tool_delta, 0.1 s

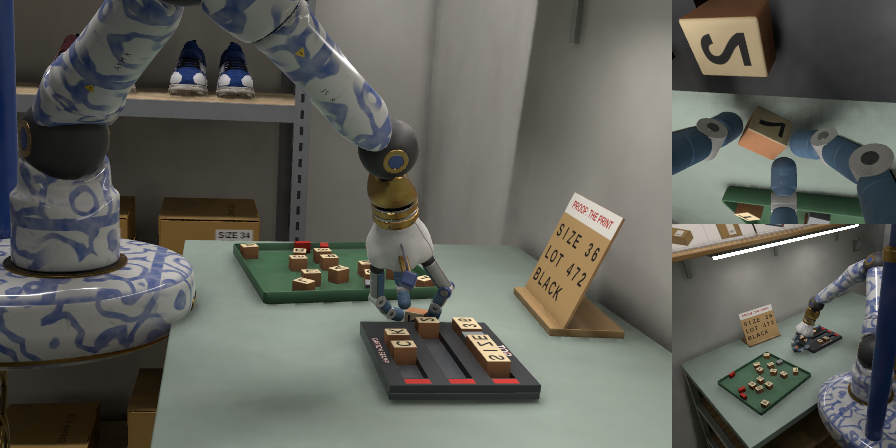R 115 346 1095, 18 91 37, -90 -1 44, 28, tips 0 -39 147, 11 7 147, -12 7 147. Base. Camera 372, 1 21 98, 100 -5 0

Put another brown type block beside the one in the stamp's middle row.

R502500503500500500500t500500500i500500500m500500500 B500500500
